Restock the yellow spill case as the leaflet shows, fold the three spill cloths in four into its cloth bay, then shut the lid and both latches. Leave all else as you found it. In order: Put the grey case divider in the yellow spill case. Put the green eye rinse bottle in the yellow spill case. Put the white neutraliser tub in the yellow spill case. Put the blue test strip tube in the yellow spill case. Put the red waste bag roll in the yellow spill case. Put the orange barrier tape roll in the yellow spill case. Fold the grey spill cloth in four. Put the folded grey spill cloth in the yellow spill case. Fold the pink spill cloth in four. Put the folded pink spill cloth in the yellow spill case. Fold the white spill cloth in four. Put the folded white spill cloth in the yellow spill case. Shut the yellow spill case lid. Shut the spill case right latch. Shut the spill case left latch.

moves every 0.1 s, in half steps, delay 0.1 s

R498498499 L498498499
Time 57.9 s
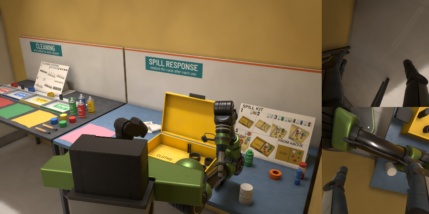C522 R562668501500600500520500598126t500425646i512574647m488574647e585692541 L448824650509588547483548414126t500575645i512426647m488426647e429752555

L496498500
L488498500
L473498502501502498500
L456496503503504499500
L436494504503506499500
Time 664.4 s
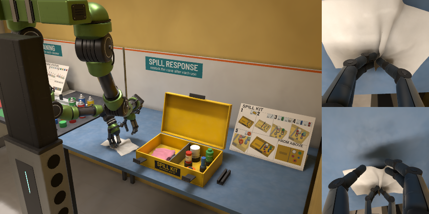C522 R450711668500600500575500434042t500470646i512529647m488529647e445630575 L427724643500600501575500434000t500510645i512496646m488492646e353641598

R490500489499500502500 L495500497512500489500
R487500487 L495498497516500486500
R485502483 L494496494520500484500
R484504480499500502500 L496494495521500482500
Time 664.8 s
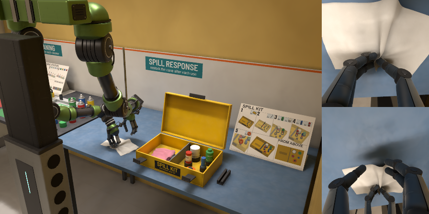C522 R448711667500600500575500434042t500470646i512529647m488529647e445631574 L427723643507600507575500434000t500509645i512496646m488493645e349642595

R482506477496500502500 L496496495521500482500
R480508476 L496496495521500482500
R477510473 L498496496518500483500
R478514472499500502500 L498496496518500483500
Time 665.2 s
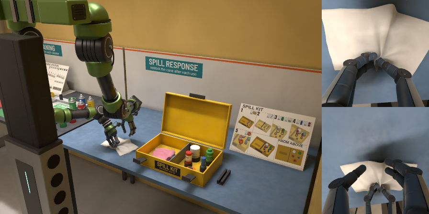C522 R445712663499600498575500434042t500470646i512529647m488529647e443632571 L427723643516597518575500434000t500509645i512496646m488493645e343642589

R480512476499500502500 L498496496516500486500
R484508480 L498496496514500490500
R490506486 L498498496509500494500
L499498497505500496500
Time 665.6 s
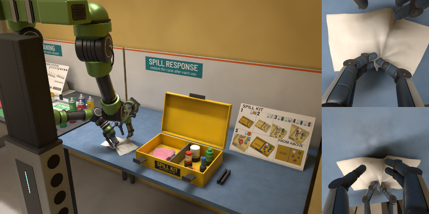C522 R442714660498600498575500434042t500470646i512529647m488529647e442634568 L426722642522594525575500434000t500509645i512496646m488493645e339642586

hold
hold
hold
hold
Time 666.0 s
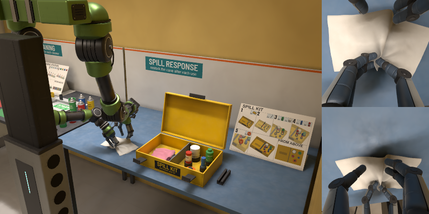C522 R442715660498600498575500434042t500470646i512529647m488529647e442634568 L427722642522594526575500434000t500509645i512496646m488493645e339642586

hold
hold
L499500497
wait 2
R500510493500506500500 L499498497
R503522488500510500500
R502532485
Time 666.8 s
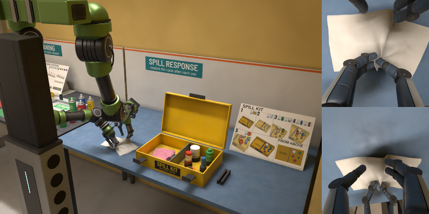C522 R442715660498600498574500433042t500470646i512529647m488529647e442634567 L427722642523594526575500434000t500509645i512496646m488493645e339642586

R502534485500506500500
R499532490
R500530493
R499524497
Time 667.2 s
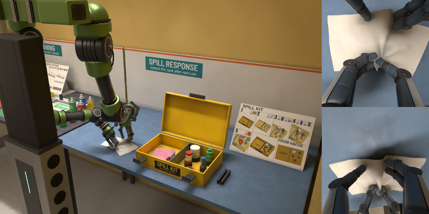C522 R443720658498600497572500430042t500470646i512529647m488529647e442634567 L426722642522594526575500434000t500509645i512496646m488493645e339642586

R499520497
R500514500
R499510497
hold
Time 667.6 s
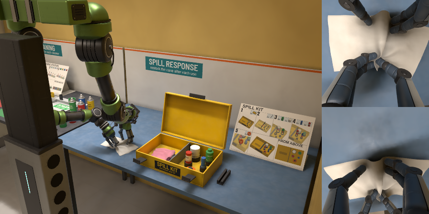C522 R443723658498600498572500430042t500470646i512529647m488529647e442633569 L426722642523594526575500434000t500509645i512495646m488493645e339642586

hold
hold
Rt500504500i500496500m500496500
Rt500505500m500495500
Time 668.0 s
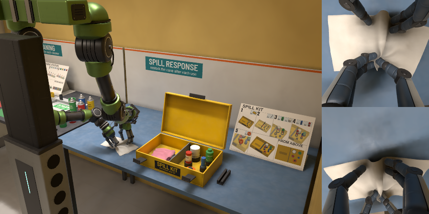C522 R443724658498600498572500430042t500470646i512529646m488529646e442633569 L426722642523594526575500434000t500509645i512495646m488493645e339642586

Rt500505500
Rt500505500i500496500m500495500
Rt500505500i500496500m500495500
Rt500505500i500496500
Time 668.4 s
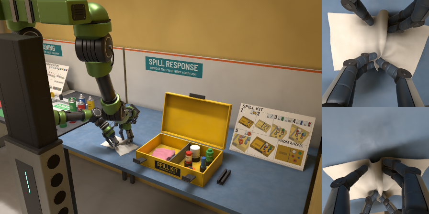C522 R443724658498600498572500430031t500476646i512525646m488524646e442633569 L426722642523594526575500434000t500509645i512495646m488493645e339642586

Rt500505500i500496501m500495500
Rt500505500i500496501m500495500
Rt500505500
Rt500505500i500496500m500495500
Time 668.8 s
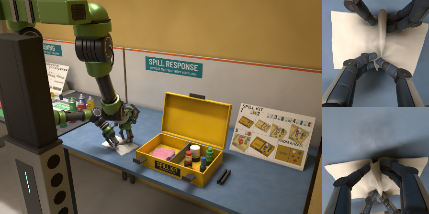C522 R443724658498600498572500430021t500482645i512520646m488519646e443633569 L426722642523594526575500434000t500509645i512495646m488493645e339642586

Rt500505500i500496500m500495500
Rt500505500i500496500m500495500
Rt500505500i500496500m500495500
Rt500505500i500496500m500495500
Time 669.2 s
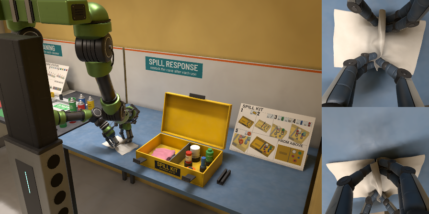C522 R443724658498600498572500430010t500487645i512515646m488514646e442633569 L426722642523594526575500434000t500509645i512495646m488493645e339642586

Rt500504500m500495500
Rt500504500i500497501m500495500
Rt500505500i500497501m500495500
Ri500496501m500495500
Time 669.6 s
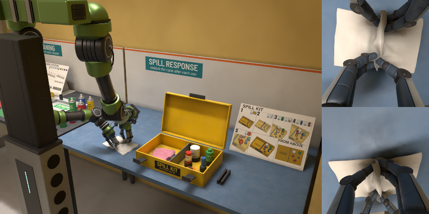C522 R443724658498600498572500430003t500491646i512512646m488510647e443633569 L426722642523594526575500434000t500509645i512495646m488493645e339642586

Rt500501500i500495500m500494500
Rt500500499i500494499m500498499
Ri500493499
Ri500493499
Rt500505498i500497499m500495498
